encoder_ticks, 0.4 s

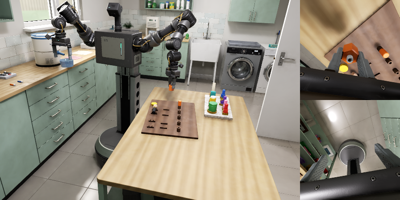R joints 132 -1 -127 67 -75 53 151, 585 -93 324, 0 0 -100, 0 -100 0, 110. L joints 6 127 -35 130 -46 12 84, 261 557 133, 0 0 -100, 61 79 0, 34. Torso joints 728. Base. Camera 1685 992 665, -85 -35 -40, -40 92 3
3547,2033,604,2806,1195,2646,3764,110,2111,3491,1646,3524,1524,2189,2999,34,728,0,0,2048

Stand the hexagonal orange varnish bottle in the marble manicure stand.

3547,2033,604,2806,1195,2646,3764,110,2219,3577,1501,3354,1504,2365,2916,0,728,0,0,2048
